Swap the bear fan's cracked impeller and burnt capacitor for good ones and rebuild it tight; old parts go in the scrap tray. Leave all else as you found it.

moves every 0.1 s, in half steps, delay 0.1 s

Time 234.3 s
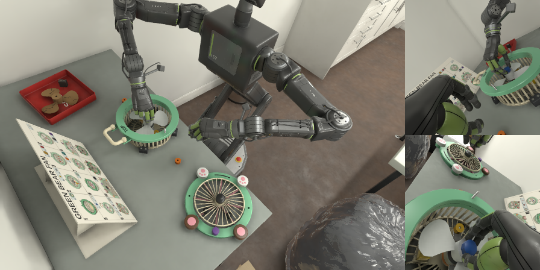C552 R468716434499600500533500406019t515531624i524565625m506564625r491540559l479539554e435652526 L519699399454589508587546486016t515470625i524441625m506436625r490460566l479460559e636666398

R500498503501566502500r499501498l500501498 L474508528505534516500t500495500i500505500m500504500
R500498503500568500500 L473506527505534516500t500495500i500505500m500504500
R498498501498570501500 L471506528505534516500t500495500i499505500m500504500
R498498501500582503500r500501499l500501499e513494452 L468508531508536517500t500495500m500504500
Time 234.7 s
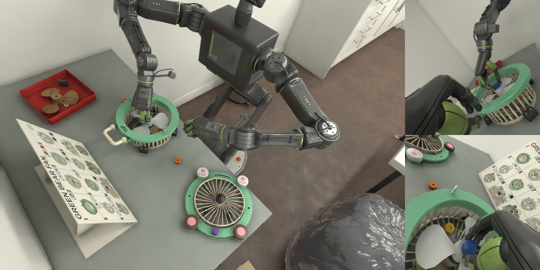C552 R468716434500600500485500401019t514531624i524565625m506564625r490541557l479540552e436646525 L512700405448582523575557467005t515464625i524447626m506441625r490460566l479460559e629675395

R500496500501598502500 L465510533509540518500t500495500m500504500
R500496500501610502500e533490410 L467508529510538515500t500495500m500504500
R500496500500616503500r500502499l500501500 L470508527510532512500i500501500m500505500
R500496500501618504500 L479504522507524509500t500497499i500502499m501500500
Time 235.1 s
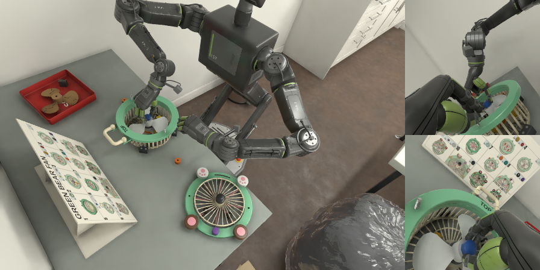C552 R468716434500600500422500437019t514530624i524565625m506564625r490542556l478541551e441645511 L505702412448573544556568453000t515459625i524448626m506446625r490460566l479460559e616686393

R499494498501616502500e553514406 L485502517505518506500t501490496i499506498m500503498r500500499l500500499
R498494501501582502500 L490500510502510503500t501484494i498508497m500505497r500500497l500500497
R500494503501536502500 Lt501493498i499504499m500502499l501500497
Lt501497499i499502499m500501500r500500497
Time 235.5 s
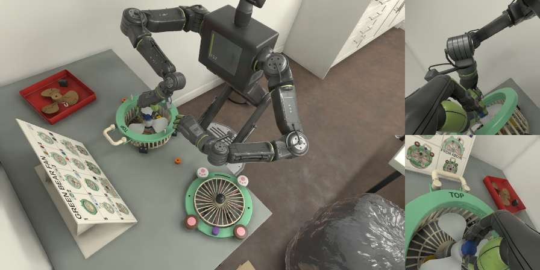C552 R468716433499600500400499501019t513530624i523564625m506564625r490543556l478542551e450648493 L502703415451569552548572450000t515456624i524449626m506448624r490460564l479460557e607691393

L501498504r500500497l500500498
Ll500499498
Lr500499498l500499499
Rt505526490m500489496
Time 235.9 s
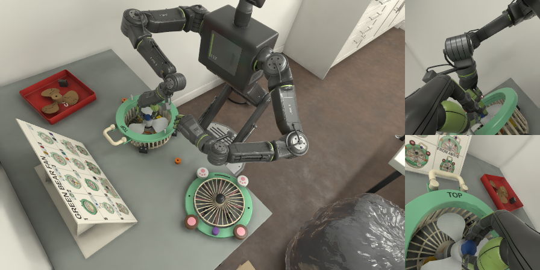C552 R468716434499600500400499502019t514530624i523564625m506564625r490543556l478542551e451648492 L503703415451570552548572450000t514458624i523451625m506448625r490460561l479460554e607691393

Lt501495499r500499500l500500501
hold
Li501500500
Lt501496498i501499500m499500500
Lt500496498m499500500r500500501
Lm500500499l500501501
Lt500495499
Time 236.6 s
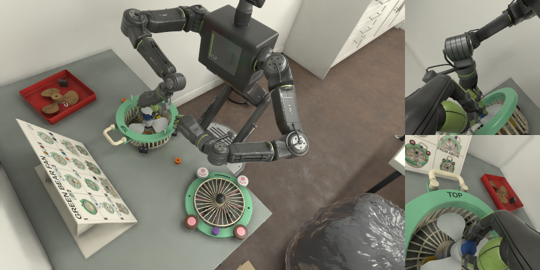C552 R468716434499600500400499502019t514530624i523564625m506564625r490543556l478542551e451648492 L503703415451570552548572450000t514458624i524452625m506448625r490459562l479460556e607691393

Lm501501500
Rt503515496i499493498m500493498 L498500504i500499500m500501500r499500499l501500499
Rt500501500i500499500m500499500 L497502505t501496498
Rt500498500i500502500m500502500 L495506509t501497498
R498496501t500497500i500504500m500504500 L493508511t501496498r500500501l500500501
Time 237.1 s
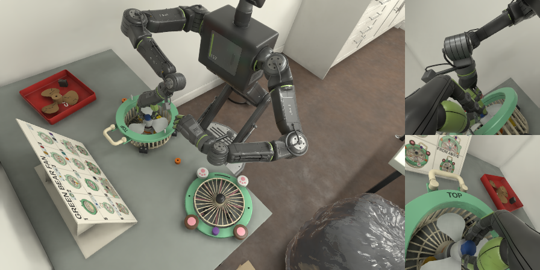C552 R468716434499600500400499502021t514528625i524565626m506565626r490543556l478542551e451648492 L502704415451570552548572450000t514458624i524451625m506448625r490459561l479460555e607692393

R500498503499478498500t500493499i500508499m500508499r500499502l500499501 L493510511r500500501l500499500
R500498503500432497500t501493499i500506500r500498504l501498503 L492510512r500499500
R499500506500398497500t501495500i500503500m500504500r500497505l501498506e456484576 L490510513
R499500506500384497500t501499500r500499506l500499504 L488510514r500500499
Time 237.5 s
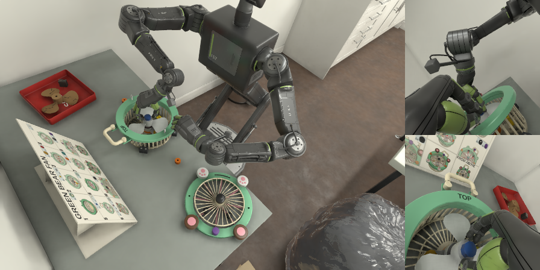C552 R468715433500600500405500470036t514521624i524572625m506572625r490541559l478541553e447647497 L500706417451570552548572450000t514458624i523452625m506448624r490459561l478460555e606693393

R501500507500384497500e458500595 L490512513
R501500504499388498500m500499500r500500504l500500502 L492512512
R501500504499396498500t500501500e477496577 L493512511
R501500504500414497500e490486552 L493508508
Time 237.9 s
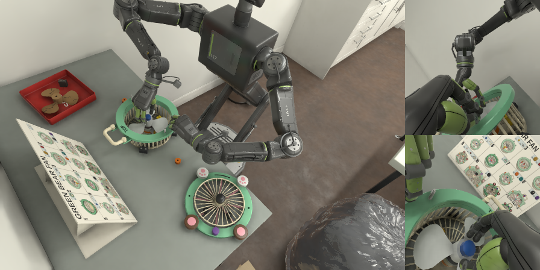C552 R468716434499600501459500409036t515521624i524572625m506572625r490540564l478540557e438646517 L498709420451570552548572450000t514458624i523452625m506448624r490459561l478459555e604695394

R501498502499428496500r500500501l500500501 L495506507
R501498502499434496500 L497504505
R500498503499436498500l500500501 L497504505
R500498500499438498500 L495504507
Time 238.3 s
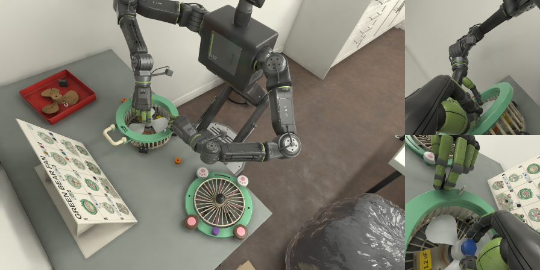C552 R468715434500600501512501401035t515522624i524572625m506572625r490540566l478540558e437644525 L497711421451570552548572450000t514458624i523452625m506448624r490459561l478459555e603696394

R500498500499438498500l501499501e488564504 L496504508
R501498502499436498500t500503500i500497500m500496500e489588499 L498504507
R501500504499424498500t500505500i500495500m500495500e498596478 L497504505e497500500
R501498502499412498500m500495500e511596456 L497504505t500496499e494508502
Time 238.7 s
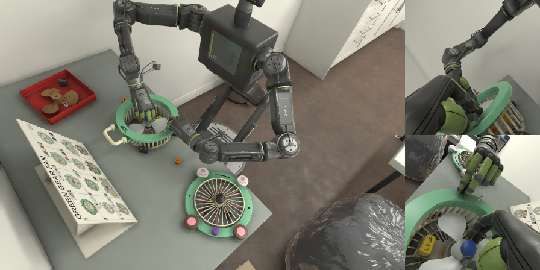C552 R467715434500600500557501418032t515523624i524570625m506570625r490540566l479539559e435656526 L496712422451570552548572450000t514458624i523452625m506448624r490459561l478459555e602697394

R501498502499422498500t500504500i500495500m500495500 L498504504i501498500
R501498502499458498500t500504500i500495500m500499500e511530468 Lt501487495i499503498m500505498
R501498502500488500500t500504500i500495500 L500504503t503476488i498509495m499511494r500500499l500500499
Rt500504499i500498499m500497498 Lt503472485i497511494m499513493r500499497l500499498
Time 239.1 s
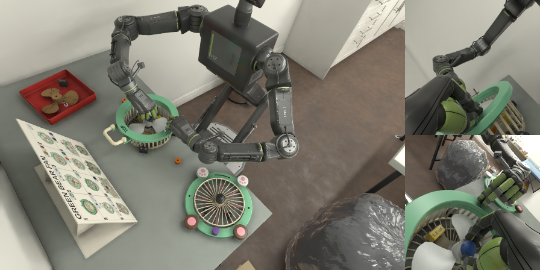C552 R467715434501600500586499449023t515527624i524565626m506566626r490540566l479539559e437670518 L495713422451569552548572450000t514456623i524452625m506448625r490459561l478459555e601698395

Rt501516495i499493497m499490496r500500498l500500498 Lt502481490i498506496m499509495
Rt502523492i498489496m499486495r500500497 Lt501491496i499498500m499504498r500499497l500499498
Rl501500497 Lt500501499i500495501m499500500r500499497l500499498
Ri498489497r500500497 Lt500504501i501495502m500500501
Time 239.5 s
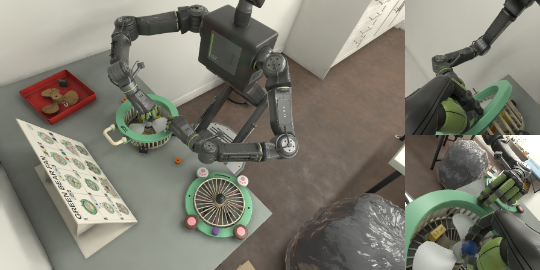C552 R467716434500600500586500449019t515530624i524564625m506565625r490540564l479539558e437670518 L495714422451570552548572450000t514452621i525453624m505447625r490458557l478458553e601698395

Rt502523492m500487495r500500497l501501497 Lt501503500r500500501l501501500
R500494500 L502496503r500501502l501501502
Rt503524491r500500497l500500498 Lm500501499r500501503l501501502
Rt503525491i498489497l500500498 Ll501501502
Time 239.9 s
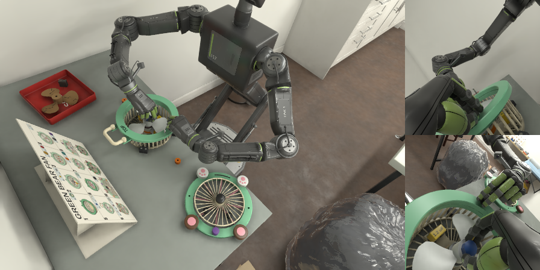C552 R467716434500600500586500449019t515530624i524563625m506565625r491540561l479540554e437670518 L495713422451570552548572450000t515456622i526449626m505447626r490458558l478459553e601698395

Rt502525490i498488496m500486494r500501497l500500498 Lt500496499i499502499m500502499l500501500
Rt502526490l500501498 Lt500499501i499501500m500501500
R501494502500504503500t502529488i498486495m499484494r499501498 Ll501500500
R501494502500536503500t502531487i498485495m499483493r499501499l500501499 Lr500500501l501500501
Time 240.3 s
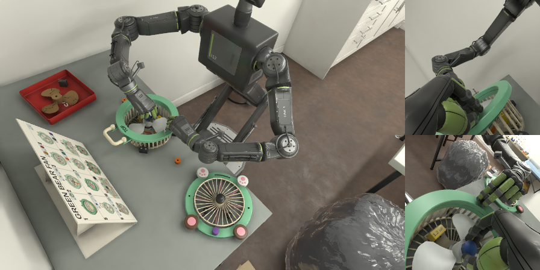C552 R467716434500600500586500449019t516530624i524563625m507565625r491541557l479540552e437670518 L495713422451570552548572450000t515455622i525449626m505447625r490459559l478460553e601698395

R501496502501574502500l500501499e486474547 Lt500496498i499503498m500503498
R500496503501586502500m500484493r500501499 Lt500494498i499504498m500504498r500499498l500499499
R500496503500582503500 Lt499500500i500501499m501501499
R500496503498578501500e496468521 Lr500500499l500500499
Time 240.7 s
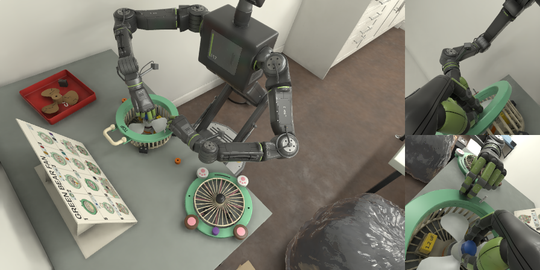C552 R468716434500600500551501414019t515530624i524563625m507564625r490542556l478541551e435666525 L495713422451570552548572450000t514454622i525450625m505447625r490458559l479459553e601698395

R500496503500578500500e500464503 Li499501500r500501501l500501501
R500496503501576502500 L501500502
R500496503501574502500 L501502502r500500501
R501496502501582502500 Li499502499r500500501
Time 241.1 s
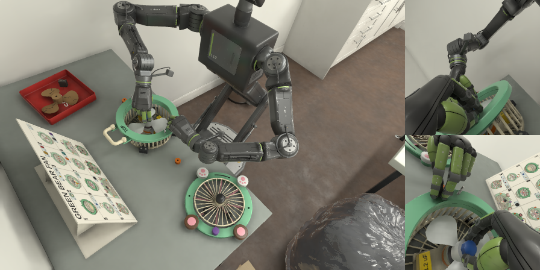C552 R468715434500600500497500400019t515530624i524562625m507565625r490542556l478541551e434660527 L496713422451570552548572450000t514455622i525449626m506446625r490459559l478460554e601698395

R501496502501594502500e512498442 Lt501492496i498506497m499506497l501500501
R501496502500600503500t505531487i497487495m498483493r500501500 Lt502481490i496512494m499511494
R498496501500606503500e530496409 L500500503m499511494r500499497l500499498
R498494501501608502500t509531487 Lt501490496i498506498m499506497
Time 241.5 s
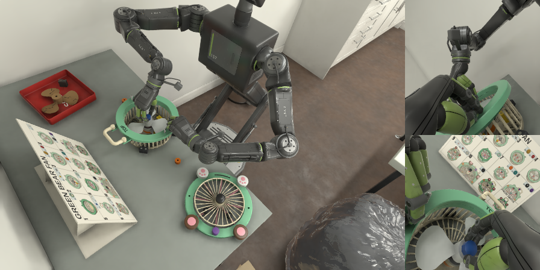C552 R468716434500600500434500425018t511530624i525562625m507565625r490542556l478541551e437660516 L496714422451570552548572450000t515452621i525452624m506447625r490459560l479460555e601698395

R498494501501610502500e546494404 Lt500501500i499500501m499502500e499500498
R498494504501582502500e539480430 Lt500504501m500500501r499499498l500499498
R497494505501538502500t512531487m499482492 Li499499500r499500500l501500500
Rt515531487 Lt501497499i498503498m500503498r500501502l501501502
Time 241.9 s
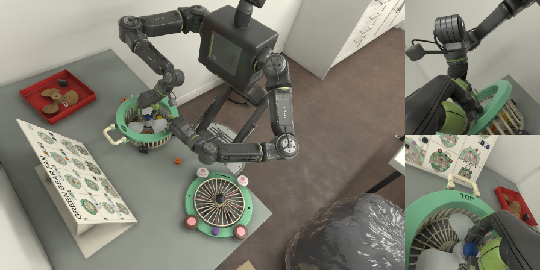C552 R469716433500600500402500481017t508531623i524560624m506566626r490543556l478541551e445658498 L495714422450569552548572450000t514454621i525450626m505447626r490457557l478458551e601698395

Lt501495498i498504498r500501503
Rt516532486 Lt502493498m500504497r500501503l500501502
Lt502492498i498505498m500505498
R498494504 Lt502491498m500505498l500500501
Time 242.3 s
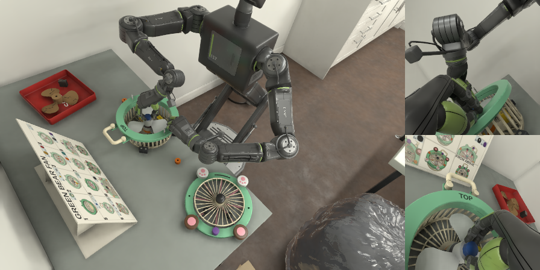C552 R469716433500600500402500482017t510530624i524560624m506565626r490543556l478541551e446658497 L496714422451570552548572450000t514453621i524450625m505447625r490459560l479460554e601698395

Rt515532486 L498498504t502490497i498506498m500506497
Lt501499500i499502499m500502499r500499497l501499498
Lt501502501i499501500m500501500r500499498
Ll500500499
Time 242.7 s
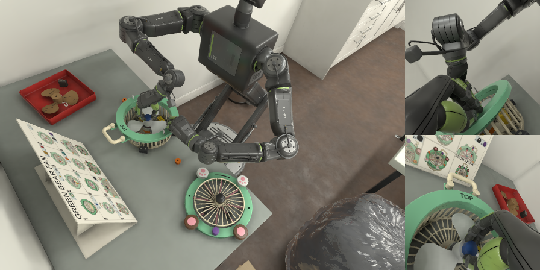C552 R468716433500600500402500482018t513530624i524561625m506565626r490543556l478541551e446658497 L495714422451570552548572450000t514452622i525449625m505446626r490458559l479459554e601698395

Lt501502500m500501499r500500501l500500501
hold
Rt512532486i497487495 Li500502499
Lr500500501l501500501
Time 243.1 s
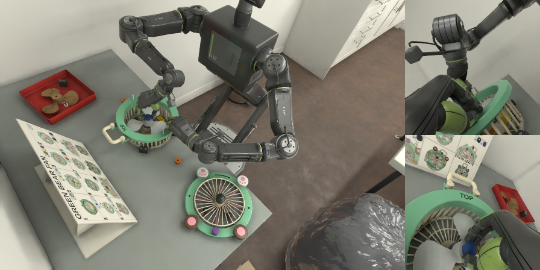C552 R468716433500600500402500482018t515530624i524562625m506564625r490543556l478541551e446658497 L495714422451570552548572450000t514453622i524449626m505446625r490458559l478459554e601698395

hold
Rt508523492i497490497m500488495
Rt502507498i499497499m500496499e502488499
R498494504t500499500i500501500m500501500
Rt500497500i500503500m500503500
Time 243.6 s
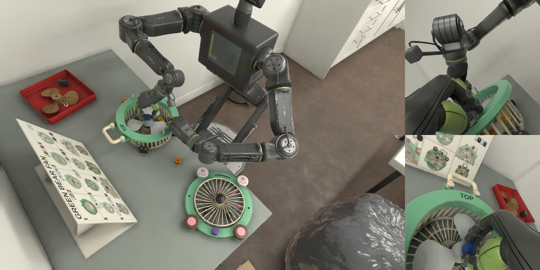C552 R468716433500600500402500482019t515529624i524562625m506565626r490543556l478541551e446657497 L495714422451570552548572450000t514453622i525449626m505446625r490458560l479459555e601698395

Rt501495500i500505500m500505500
Rt500493499i500510500m500508499r500498504l501498502
Ri500507500m500505499r500499504l500498505
Rt500498500r500500505l500499504
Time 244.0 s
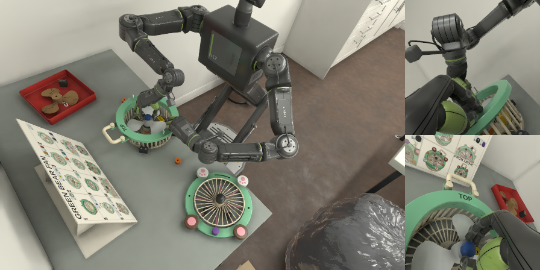C552 R468715434500600500402500483031t515523624i524568625m506570626r490542557l479541551e446656498 L495714422451570552548572450000t514453622i525449626m505446625r490458560l479459555e601698395

Ri499500500r500499505l500499503
Rr500499505l500500502
R502498503500494500500r500499503e498488504
R501498504500466500500r500500502l500500502e491478520
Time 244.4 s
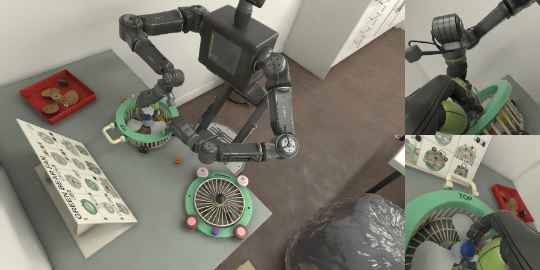C552 R468715434500600500402500483036t515521624i524572625m506572625r490540564l478539556e446656497 L495714422451570552548572450000t514453622i525449626m505446625r490458560l479459555e601698395

R500498503500440500500t500504500i500496500m501496500l501500503
R498498504499430498500
R498498504499434498500t500504500i500496500m500496500
R500498503499460498500t500504500i500496500m500496500e486496534
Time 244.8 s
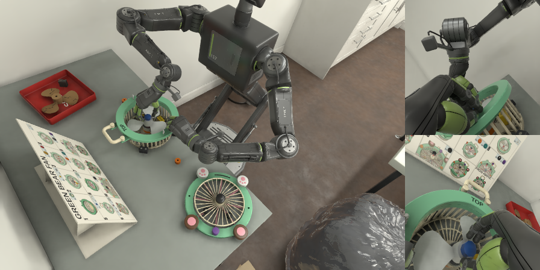C552 R468715434499600500415500448030t515524624i524569625m507570625r490540566l479539559e442653506 L495714422451570552548572450000t514453622i525449626m505446625r490458560l479459555e601698395

Ri500496500m500496500
R501498502t500504500i500496500m500496500
Rt500498500i500496500m500496500
R500498503500500500500t500507498i500498499m500497499
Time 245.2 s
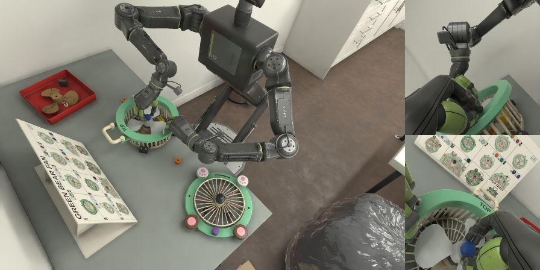C552 R468715434500600500425500434024t515526624i524565625m506565625r490540566l479539560e440653510 L495714422451570552548572450000t514453622i525449626m505446625r490458560l479459555e601698395

R500498503500510500500t502520494i499492497m499492496r500500497l500500498
R501498502500546500500t503532488i498487495m499487494
R503498500501582502500t503532487i498485495m499486494l501500497e532504431 Lm501502500
R500496500500598503500i497485495m500486494r500500497e546500417 Lt500501500m501502499
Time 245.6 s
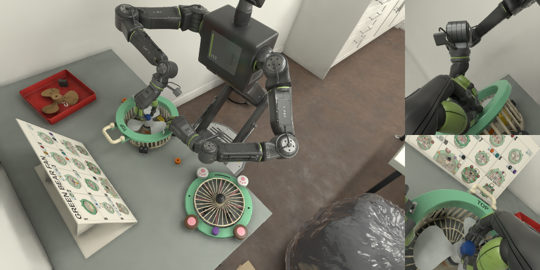C552 R468715434500600500417500445020t514529624i524564625m506564624r490540564l479539558e441653507 L495714422451570552548572450000t515453622i525449626m505446625r490458560l479459555e601698395

R500496500500590503500t509531487m499484493l501500498e548480429
R500494503500554503500t512530488r500500497l500500498 Lm500502499
Rt516530488m499483492r499500497l500500498
R498494504t519530488l500500498 Lt500502501
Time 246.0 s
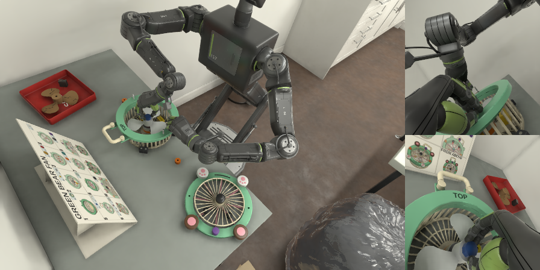C552 R468716433500600500400500501017t505531622i524561624m505565625r491540561l479539555e449651493 L495714422451569552548572450000t515453621i525449626m506446625r490458560l479459555e601698395

R498494501500502500500r500501497l500501498
R498494501t519531487l500501498
Rt514523493i498491497m499488495l500500499e505490496 L501500502
Rt504507499i499497499m500496499r500499501l500499501
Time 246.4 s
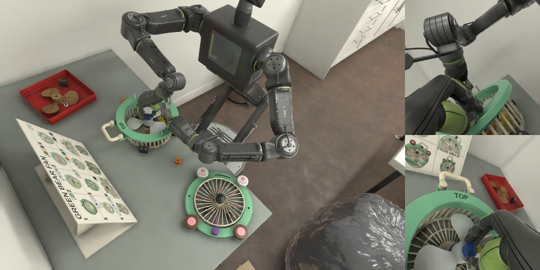C552 R468716434500600500400500502017t506530623i524561624m506565625r490541558l479540553e449651493 L495714422451570552548572450000t514454622i525449626m506446626r490458560l479459555e601698395

Rt499499500i500501500m500501500e504482499
R500494503t500497500i500504500m500503500
R500492503t501495500i500506500m500505500r499500501e506482498 Lm500501499
R500494503t506489500i500513500m500511499r500500502l500500502
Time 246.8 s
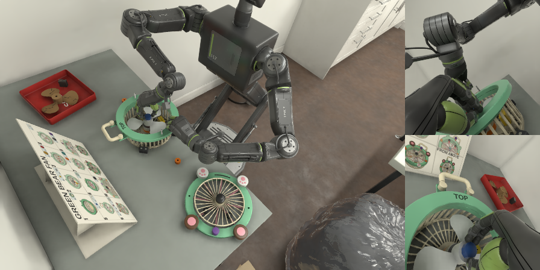C552 R468715434499600500400499502022t505527623i524563624m506567625r491540558l478539553e450648493 L495714422451570552548572450000t514453621i525449626m506446626r490458560l479459555e601698395

R501494502t507491501i500510501m500507500r500501504
Rt507495501r500501504l500501504
Rr500500504l500500503 Lm499501500
Rr500499503l500500503
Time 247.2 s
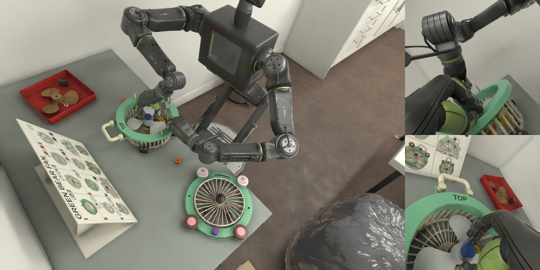C552 R468714433500600500400499503042t512518624i524575625m506576625r490541562l478539556e451646493 L495714422451570552548572450000t514453621i525449626m506446625r490458560l479459555e601698395

Rt501501500r500500502
Rr500500502l501500501
R500498503t501500500l501500501 Lt501502500
R500500503 Lm501502499
hold
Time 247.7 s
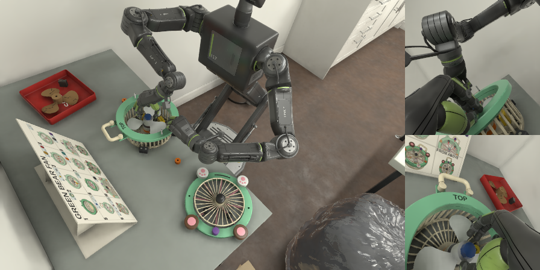C552 R468714433500600500400500502042t514518624i524575625m506575625r490540566l479539559e451646493 L495714422451570552548572450000t514453621i525449626m505446626r490458560l479459555e601698395

hold
R501496504 L500496503t502490496i498507497m499507496
R501486504 L500484503t503479489i496513494m499513492r500500499l500500499
R498470504 L501470502t504475487i496513494m499514492
R493458508500496500500 L503454500t502490494i498504498m500504497r500501500l501500500
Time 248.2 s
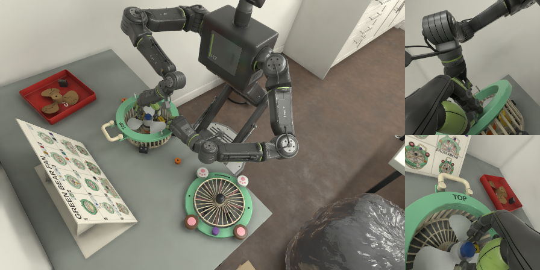C552 R468714434500600500400500502042t515518624i524575625m506575625r490540566l479539560e451646493 L495713422451570552548572450000t515452620i526452624m505448624r490458560l479459554e601698395

R488454517500492500500e492456529 L504446499497496500500t500518502i501483503m500486501r500502503l501502503
R477458532499486498500e488448546 L511454488495488497500t499537503i502468504m499478502r500501505
R465466543499480498500e474462564 L521468478494480492500t499538504i502471503m499479502l500502503
R457474555500474500500e464480583 L531484465491470489500t499524501i500482500m499484501r500500503l500500502
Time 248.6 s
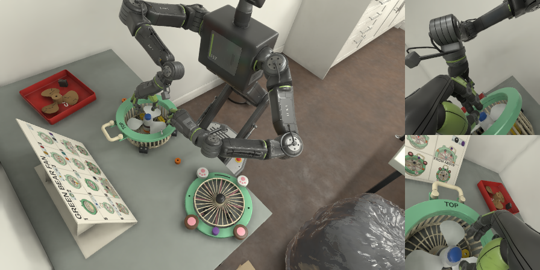C552 R465705437500600500400500496042t515518624i524575625m506575625r490540566l479539560e449638499 L497703420449571549551570450013t516465622i527438627m507436625r490460563l479461556e604693393

R450476563500470500500e460488601 L539498453490462488500t500508500i497494498r500500502
R445476569500466497500e460500619 L548510441491454482500l500500501
R441476573500464497500e463518630 L553512432488446476500t500499500m500499499l500500501
R441478573500466500500 L555514428490444475500t500499501i499500500
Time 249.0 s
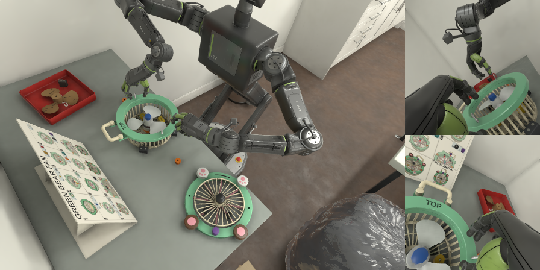C552 R455699450500600500403500474042t515518624i524575625m506575625r490540566l479539560e441635521 L505703409447580529570561463052t515488623i525421626m506420626r490460566l479461559e620682393

R441480573500466500500 L555514425493442475500t500499501
R443482569500464500500 L557514424496442473500t500499501
R444484568500466500500 L556514422500442472500m501501500
R449484561499468498500 L554516421503440472500t500499500
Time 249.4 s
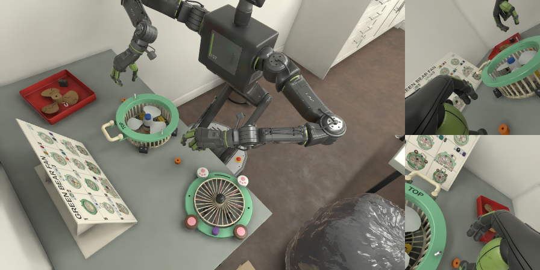C552 R442695465500600500414500450042t515518624i524575625m506575625r490540566l479539560e437641550 L518707392457590503590543495051t515487624i524421626m506420625r490460566l479461559e634669397

R454484557499470498500 L557516414505438471500t500499500i499501499
R462486548500476500500 L558514413506438472500
R470490539500480500500 L557516414510440474500
R477492529500486500500 L552516418513444477500
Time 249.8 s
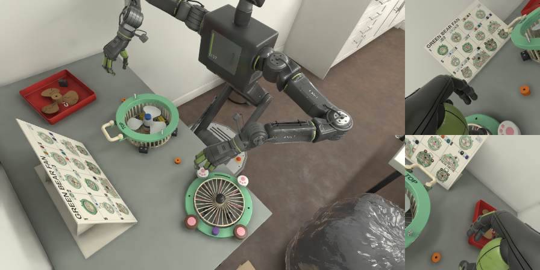C552 R431692477500600500426500432042t515518624i524575625m506575625r490540566l479539560e441649571 L531711373478597491589524538049t515486624i524422625m507421625r490460566l479461559e638666399

R483494521500490500500 L547514427514448479500
R490496510 L539516440512458483500
L531518452510468487500
R501498502 L522516467508476491500
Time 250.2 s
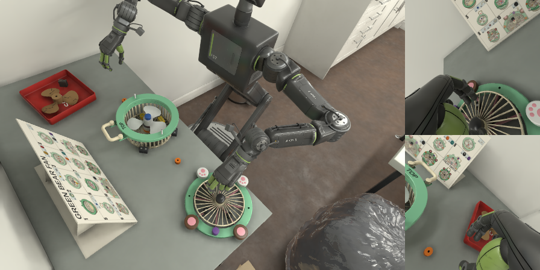C552 R427691482500600499432499427042t515518624i524575625m506575625r490540566l479539560e443652577 L542715358495600496571507570049t515486624i523422625m507421625r490460566l479461559e635667398

L517512479505484493500
L510506490502492496500
hold
hold
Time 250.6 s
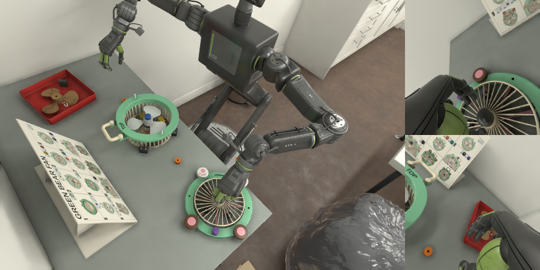C552 R427691482500600500432500427042t515518624i524575625m506575625r490540566l479539560e443652577 L545718352500600500561500579049t515486624i523422625m507421625r490460566l479461559e633668396

L498504501500498500500
L497510500500496500500
L499516498
L500518500
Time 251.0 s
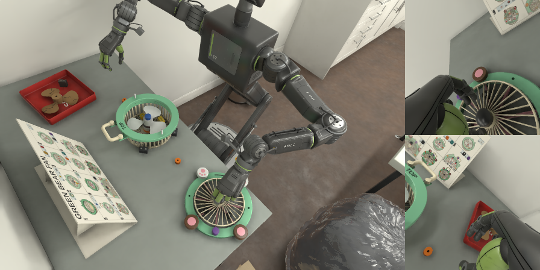C552 R427691482500600500432500427042t515518624i524575625m506575625r490540566l479539560e443652577 L545719352500600500560500580049t515486624i523422625m507421625r490460566l479461559e632668396

L501522502
L501524502
L501524502e499496498
L501520502t500495500i500504500m500505500e500500500
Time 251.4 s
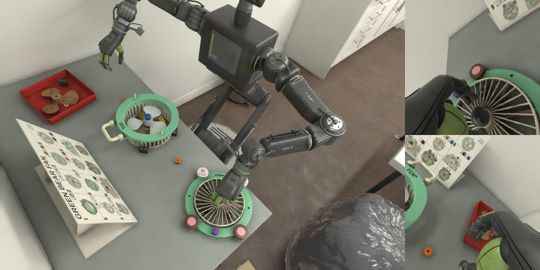C552 R427691482500600500432500427042t515518624i524575625m506575625r490540566l479539560e443652577 L545724352500600500560500580049t515486624i523422625m507421625r490460566l479461559e632670396

Le500500500
L501502502i500504500m500505500
Lt500496500i500504500m500505500
Li500504500m500505500
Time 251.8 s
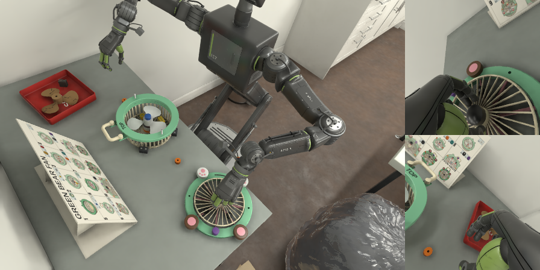C552 R427691482500600500432500427042t515518624i524575625m506575625r490540566l479539560e443652577 L545727352500600500560500580040t515481624i523425625m507426625r490460566l479461559e632669396

Lt500497500i500504500m500505500
Lt500496500i500504500m500505500
Lm499500500
Lt500501500i500503500
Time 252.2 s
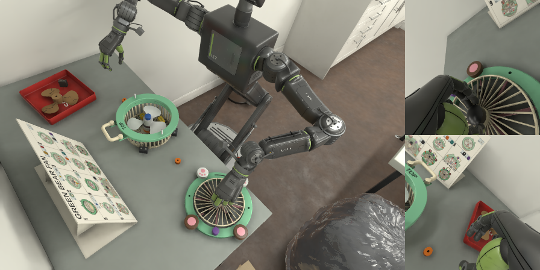C552 R427691482500600500432500427042t515518624i524575625m506575625r490540566l479539560e443652577 L545727352500600500560500580032t515478624i523430625m507431626r490460566l479461559e632669396

Li500503500m500499499
Lt500499500i500499501m500501500
Lt500492499i500501500m500504499r500500499
Lt501490498i500503499m500505499r500500497l501500498
Lt500492499i500502499m500504499
L501498502t500492498i500503499m500505498r500500497l501499497
